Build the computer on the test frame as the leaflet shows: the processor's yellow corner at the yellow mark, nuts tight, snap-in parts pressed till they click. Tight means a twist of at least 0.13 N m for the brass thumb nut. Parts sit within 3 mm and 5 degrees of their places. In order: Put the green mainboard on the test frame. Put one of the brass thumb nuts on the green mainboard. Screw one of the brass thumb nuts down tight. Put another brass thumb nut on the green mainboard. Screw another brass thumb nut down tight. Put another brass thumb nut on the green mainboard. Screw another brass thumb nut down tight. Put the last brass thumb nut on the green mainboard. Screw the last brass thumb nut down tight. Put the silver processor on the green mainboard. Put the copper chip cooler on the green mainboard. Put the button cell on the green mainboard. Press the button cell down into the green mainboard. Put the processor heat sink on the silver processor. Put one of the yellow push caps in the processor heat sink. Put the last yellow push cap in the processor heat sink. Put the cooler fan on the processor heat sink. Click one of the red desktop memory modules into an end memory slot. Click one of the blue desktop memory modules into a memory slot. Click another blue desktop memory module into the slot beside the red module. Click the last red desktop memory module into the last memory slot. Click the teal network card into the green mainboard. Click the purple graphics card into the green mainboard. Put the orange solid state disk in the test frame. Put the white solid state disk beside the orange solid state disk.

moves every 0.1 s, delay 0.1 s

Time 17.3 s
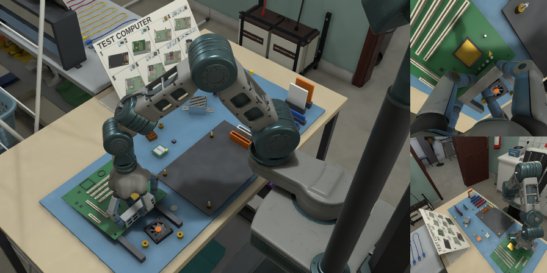C545 R458749435508599493575489435017t500482657i561500657m500518657r439500657e507638448

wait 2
R500492500m500461470
R500482500
R501472502501502501500
R502466507502507500500
R506469516503518500500
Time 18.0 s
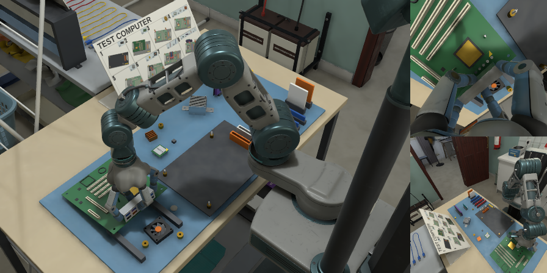C545 R458741435508599493573490433017t500482657i561500657m500518657r439500657e511636449

R509477524504528499500
R513486528505534499500
R515492527506535500500
R519495524506535500500
R522497521506535500500
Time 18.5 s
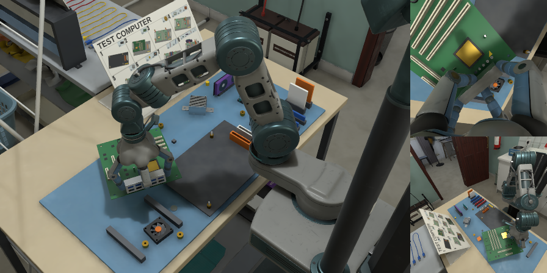C545 R464732448506600497527495404017t500482657i561500657m500518657r439500657e521631453

R526499517506535500500
R530500513506535500500
R534502510505535501500t500528482i450499485m500462471r549499485
R536505507505534501500i450499485r549499485
R535511505505531501500i450499485r549499485
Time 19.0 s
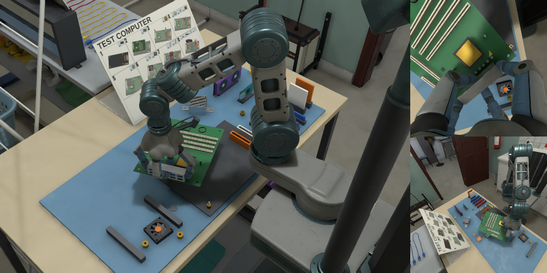C545 R480733456504600502462503408017t500482657i561500657m500518657r439500657e534627454

R531515503505527501500i450498485r549499485
R520517501503517500500i450498485r549499485
R509516501501507499500i450498485r549498485e492501504
R503509500501502499500i450498485r549498485
R501502500i450498485r549498485
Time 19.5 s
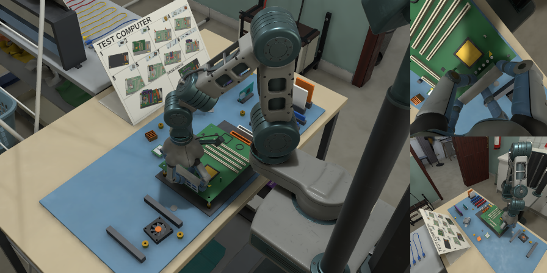C545 R491742457504600505433506426017t500482657i561500657m500518657r439500657e540626454

Ri450498485r549498485
Ri450498485r549498485
R500499501i450498485r549498485
R500503501i450498485r549498485
R500507500i450498485r549498485
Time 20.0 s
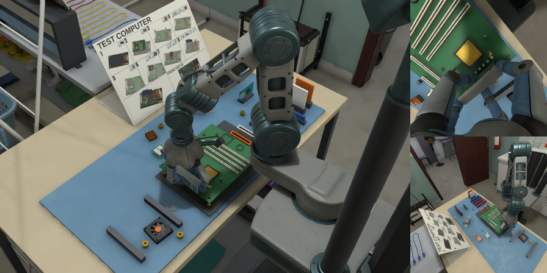C545 R491742457504600505433506426017t500482657i561500657m500518657r439500657e539626455

R500508500501500498500i450498485r549498485e490502504
R500506500i450498485r549498485
R501505501500500499500i450497485r549498485
R500504500i450497485r549498485
R500503500i450497485r549497485
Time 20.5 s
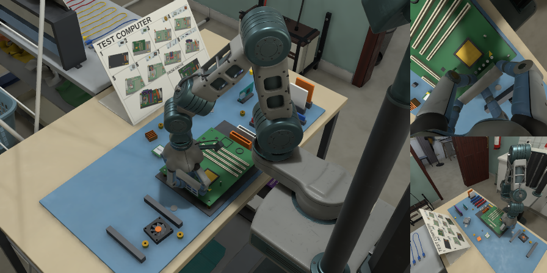C545 R491747457505600505433507426017t500482657i561500657m500518657r439500657e535627456

R500500500i450497485r549497485
Ri450497485r549497485
Ri450497485r549497485
Rt500528483i450497485m501462472r549497485
R500502500i450497485r549497485
R500504500i450497485r549497485e496503503
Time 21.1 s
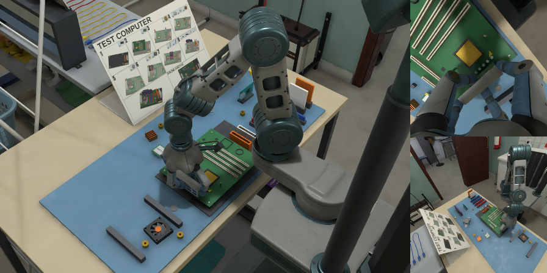C545 R491748457505600505433507426017t500482657i561500657m500518657r439500657e534627456

R500505500i450497485m501463472r549497485e497503504
R500503500i450497485m501463472r549497485e498502503
Ri450497485m501463472r549497485e498500501
Ri450497485m501463472r549497485
Ri450497485m501463472r549497485
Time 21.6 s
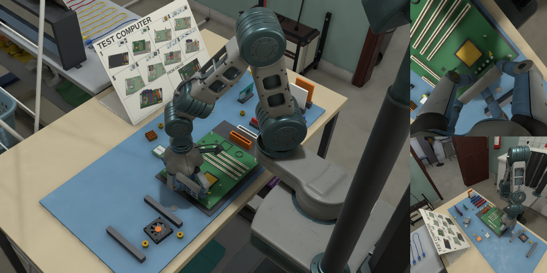C545 R491750457505600505433507426017t500482657i561500657m500518656r439500657e532628457

Ri450496485m501463472r549497485
R501501500500500500500t500522488i461497492m501471481r538497492
Rt500508497i486499499m500489495r513499499
Rt500499500i501500500m500501500r499500500
Rt500497500i503500500m500503500r497500500
Rt500495499i505500500m500505500r496500500
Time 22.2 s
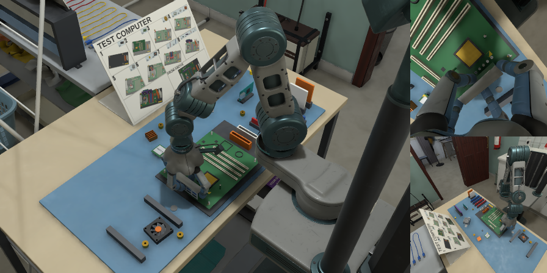C545 R491750457504600505433506426021t500480658i563500657m500520657r437500657e533628458

Rt500475499i516500500m500530500r484500500
Rt500460500i526500500m500543500r472500500
Rt500456500i522500501m500545500r474500500
Ri516500499m500528499
Ri518500496r481500496
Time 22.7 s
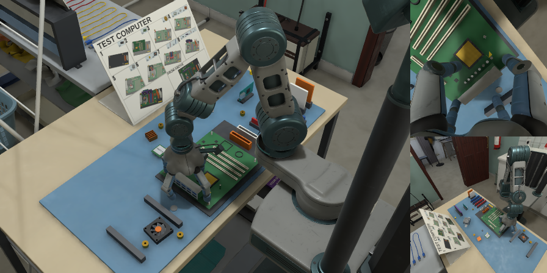C545 R491749457505600505433507426110t500435658i578500661m500564658r422500661e532628457

Ri522500494r478500494
Ri524500492r475500491
Ri527500490r472500488
Ri530500487r469500486
Ri533500485r466500484
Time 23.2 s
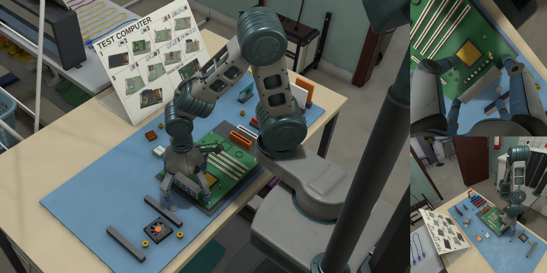C545 R491749457505600505433507426125t500428657i578500663m500572657r423500663e533628457

Ri536500484r463500483
Ri538500482r460500481
Ri541500480r458500479
Ri543500477r455500477
Ri546500474r453500474
Ri548500472r450500472
Ri551500469r448500469
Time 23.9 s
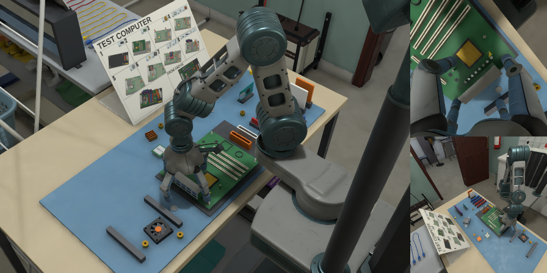C545 R491749457505600505433507426125t500428657i578500664m500572657r423500663e533628458

Ri553500467r445500467
Rr444500465
Ri554500467
Ri556500466
Ri557500465
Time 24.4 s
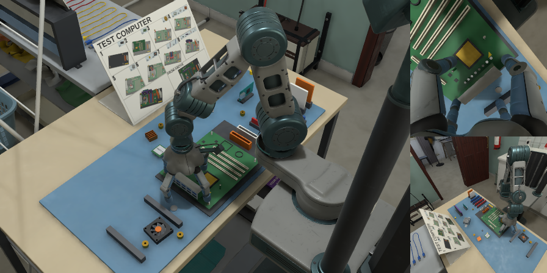C545 R491749457505600505433507426125t500428657i577500662m500572657r422500663e533628457

hold
hold
hold
hold
hold
Ri556500465
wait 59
R500495501
R500485501t500506500i534500483m500493500r467500483
R499471504500498500500t500512500i511500492m500487500r490500493
R496467511500496500500t500512500i484500502m500487500r513500501
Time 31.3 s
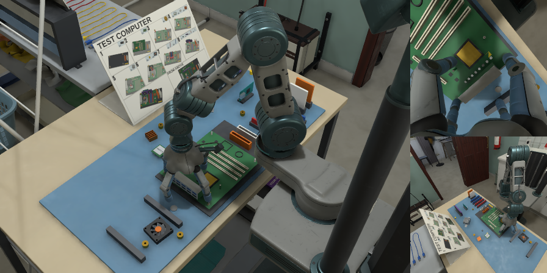C545 R491747457505600505433507426123t500429657i600500655m500571657r404500656e535627458

R490478528499491500500t500512500i476500506m500487500r524500506
R485491544499485500500t500512500i481500503m500488500r519500503
R482500554498482500500t500512500i484500501m500488500r515500501
R481503555498482501500t500512500i486500501m500488500r513500500
R481504556499481501500t500512500i487500500m500488500r512500500
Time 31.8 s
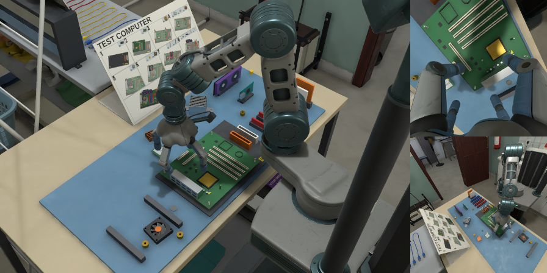C545 R485738474504600503450505414083t500450658i577500657m500551657r424500657e538628465

R481505556499481501500t500512500i488500500m500488500r512500500
R480505556499481501500t500512500i488500500m500488500r513500500
R481505556499481502500t500512500i488500500m500488500r512500500
R481505556499481502500t500512500i488500500m500488500r512500500
R482507555500482502500t500505500i488500500m500490500r512500500
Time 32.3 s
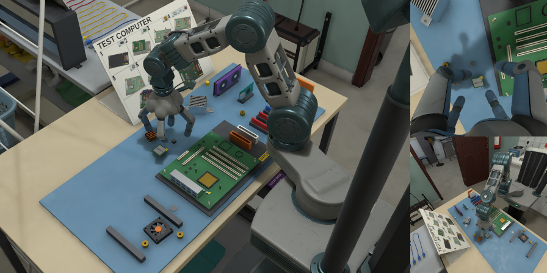C545 R475740503502600501483501402046t500469658i558500657m500533657r442500657e529635479

R484514546500485502500t500504500i488500500m500495500r512500500
R488520535500488502500t500502500i488500500m500496500r512500500
R493522519i488500500m500498500r512500500
R497519507501498501500i488500500r512500500
R499511500i488500500r512500500
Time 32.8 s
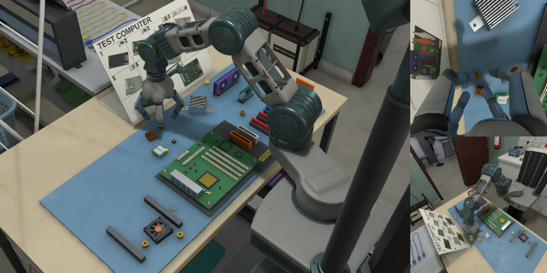C545 R468748525501600499507499400028t500476658i540500658m500523657r460500657e520646492

R500504499i488500500r512500500
Rt500502499i498500499m500498499r501500499
Rt500505498i496500498m500493497r504500498
Rt500501500i498500500m500499500r502500500
Rt500502499i493500498m500496498r507500498
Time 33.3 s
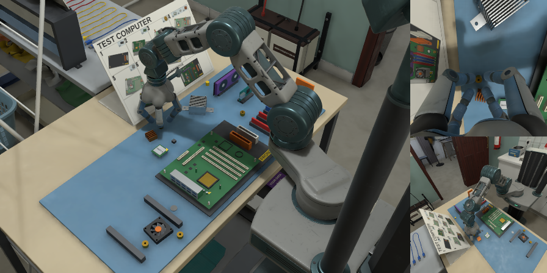C545 R468751525500600500507500400023t500479657i528500657m500521656r472500657e520647492

Rt500504498i490500497m500493497r510500497
Rt500497501i499500501m500504501r501500501
Rt500498501i502500501m500502501r498500501
Rt500496502i502500503m500507503r498500503
Ri501500501r499500501
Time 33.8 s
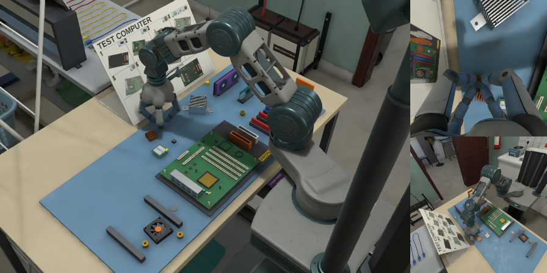C545 R468751525500600500507500400022t500479657i522500656m500519656r478500656e520647492

Ri500500501r500500501
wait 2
R500506500
R500513500
R500515500499500500500
R500513500
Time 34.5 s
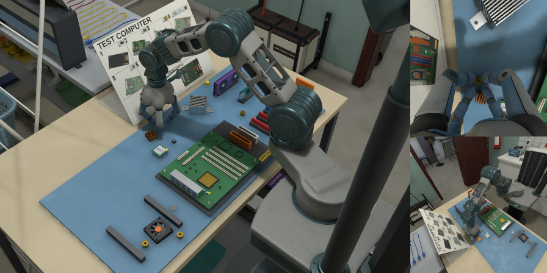C545 R468754525500600500507500400027t500477658i523500658m500523657r477500658e519648493

R500507500
hold
hold
R500500500t500505500i494500500m500495500r505500500
hold
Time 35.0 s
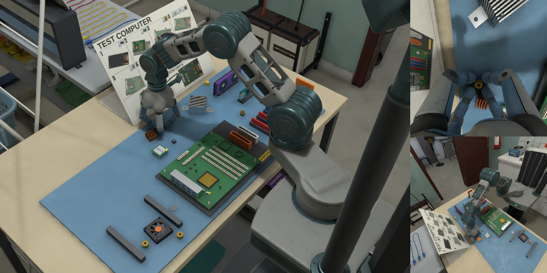C545 R468757525500600499507499400026t500478658i523500658m500523658r477500658e518650494

Rt500506500i494500500m500495500r506500500
Rt500506500i494500500m500495500r506500500
Rt500506500i494500500m500495500r506500500
Rt500502499i498500499m500498499r502500499
Rt500505497i493500496m500493496r507500496
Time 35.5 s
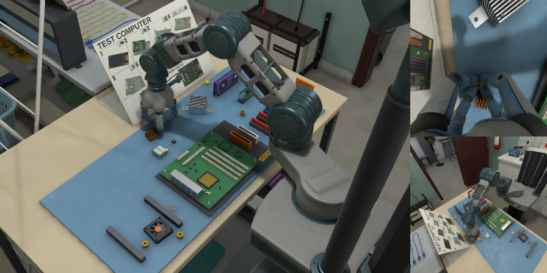C545 R468757525500600499507500400014t500485659i516500659m500517658r483500659e518650494

Rt500508494i487500492m500487492r513500492
Rt500510494i484500491m500484491r516500491
Rm500485492r515500492
R500500500
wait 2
R501492500
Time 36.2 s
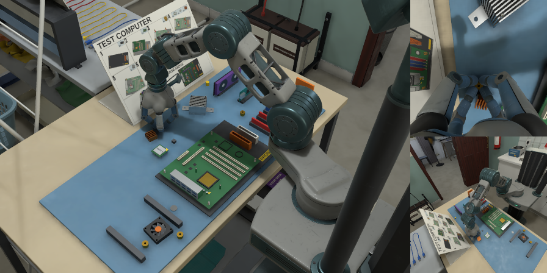C545 R468757525500600499507499400011t500486657i515500657m500516657r485500657e518650494

R503483499500499500500
R515477495500496500500
R530476491500493500500
R544478487500490500500e541474490
R552482485500488499500e546475489
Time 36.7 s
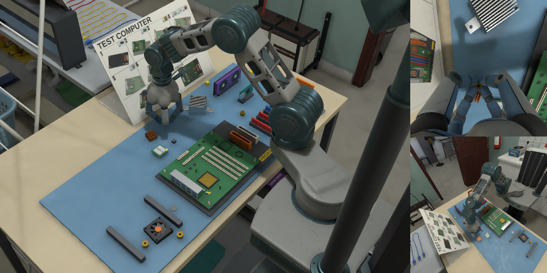C545 R474749523500600500513500401011t500486657i515500657m500516657r485500657e525643491

R555486483500487499500
R555490483499487499500
R551495484499488499500
R544501487499490500500
R529508491499493500500
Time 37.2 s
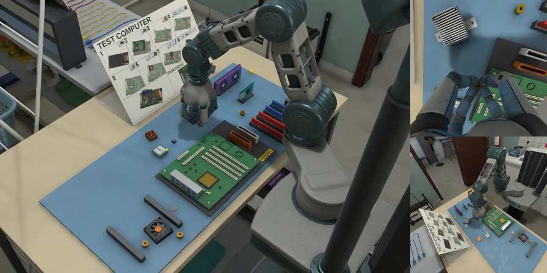C545 R502742514500600500535500406011t500486657i515500657m500516657r485500657e549631484

R514513495
R504510498500499499500
hold
hold
hold
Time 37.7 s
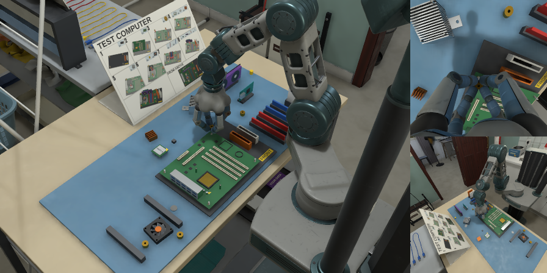C545 R510746511500600500541500409011t500486657i515500657m500516657r485500657e554630484

R500500501
hold
R500502501
R500506501
R499508501
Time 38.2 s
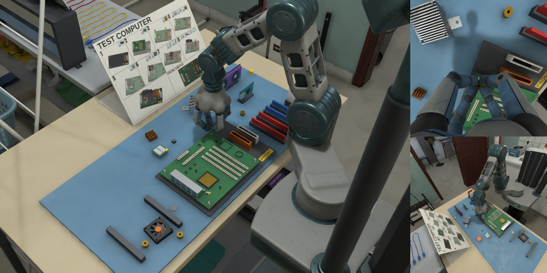C545 R510746512500600500541500409011t500486657i515500657m500516657r485500657e553630484

R500508501
R500506501
R500503500
hold
hold
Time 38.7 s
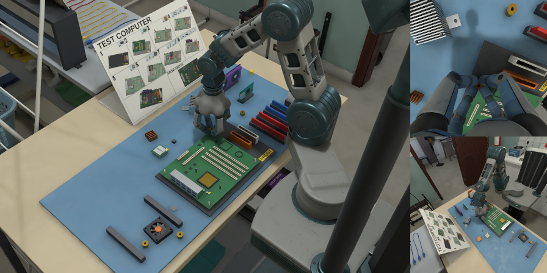C545 R510750512500600500541500409011t500486657i515500657m500516657r485500657e551632486

R500502500
R500504500
hold
R500501500
hold
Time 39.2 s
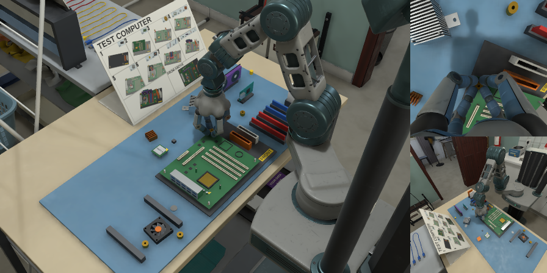C545 R510751512500600500541500409011t500486657i515500657m500516657r485500657e550632486

hold
Rt500504498i492500496m500493496r508500496
Rt500501500i500500501m500499500r501500500
Rt500498500i502500500m500502500r498500500
Rt500496500i504500500m500504500r496500500
Rt500496499r496500499
Rt500497500
Rt500498500i502500500r498500500
Ri502500500
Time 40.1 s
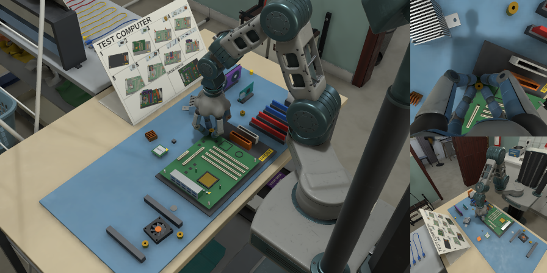C545 R510751512500600500541500409021t500480657i520500658m500521657r480500657e550632486

R500494500t500499501
R500484499t500499501
R500482499500496500500t500504501i494500500m500496501r504500501
R500491499500489500500t500505500i494500500
R500499500500485500500t500506500i494500500m500495500r505500500
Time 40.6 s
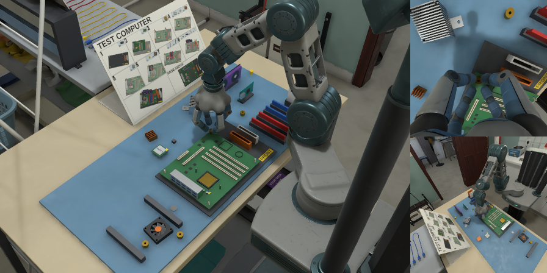C545 R510745512500600500545500411019t500481658i519500658m500519658r481500658e554630484

R500501501500484500500t500506500i494500500m500494500r506500500
R500501500500484500500t500506500i494500500m500494500r506500500
R500501500500483500500t500506500i494500500m500494500r506500500
R500503500500487500500t500506499i494500499m500494499r506500499
R500508500t500506499i494500499m500493499r507500499
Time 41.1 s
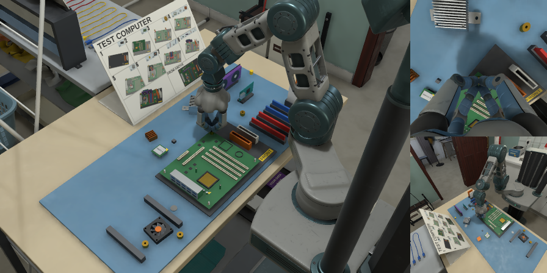C545 R510746512500600500569500428004t500489659i512500659m500512658r488500658e554630484

R500509500500512500500t500505497i493500497m500494497r506500497
R500505500500537500500t500507497i491500496m500492496r508500496
R500504500500555500500t500517490i475500485m500477486r524500486
R500504500499561500500t500527482i462500471m500463472r537500472
R500504499499561500500t500532476i455500461m500456462r544500462
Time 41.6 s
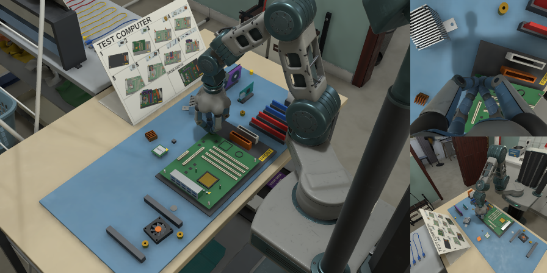C545 R510748512500600500522500402000t500491658i510500659m500510658r490500658e552631484

R499504499500561499500t500531477m500457463
R499504500500562499500i457500462m500458463r542500463
R499504500500562500500
R499504500500561500500
R499504500500561500500
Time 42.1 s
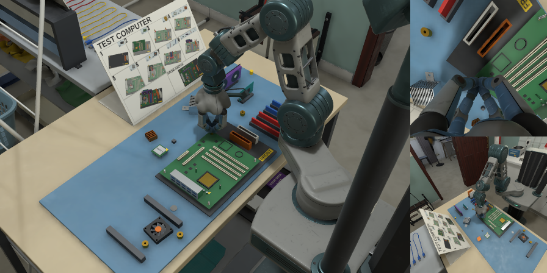C545 R510748512500600500422500438000t500492658i509500658m500509658r491500658e550630483

R499504500500562500500
R499504500500562500500
R499504501500561500500
R499504501500561500500
R499504501500562500500
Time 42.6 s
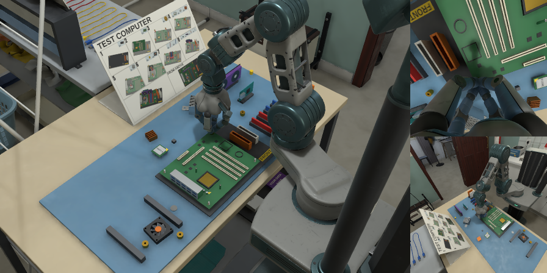C545 R510748512500600500410500543000t500492658i509500658m500509658r491500658e546629480

R499504501500562500500
R500504501500562500500e494500498
R500504501500562500500e494500498
R500504501500561500500e492500497
R500504500500561500500e491501496
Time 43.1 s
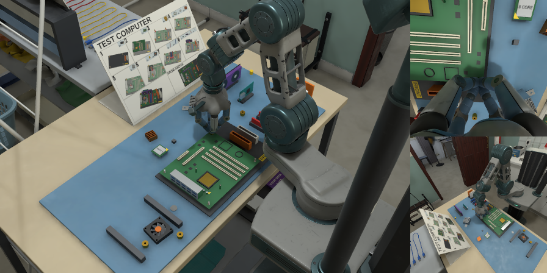C545 R510748512500600500500500600000t500492658i509500658m500509658r491500658e543628478

R500504500500562500500e491501496
R500504500500562499500e491501496
R500504500500562499500
R500504500500562500500
R500504500500561500500
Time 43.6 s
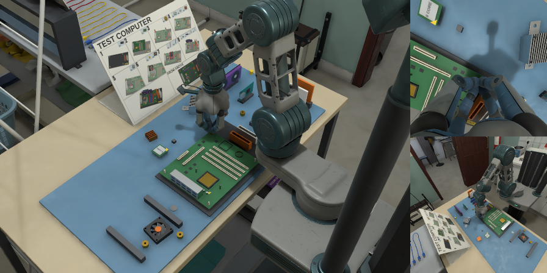C545 R510748512500600500590500543000t500492658i509500658m500509658r491500658e540628475

R500504500500561499500
R500504500500548499500
R500504500500525500500
hold
hold
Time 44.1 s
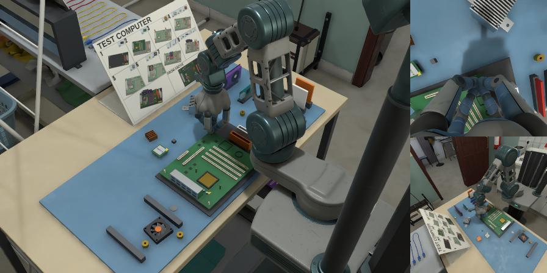C545 R510748512500600500595500468000t500492658i509500658m500509658r491500658e537629472

hold
R500498500
R500493500500496500500
R500492500500477500500
R500496500500457500500
R500500500500446500500
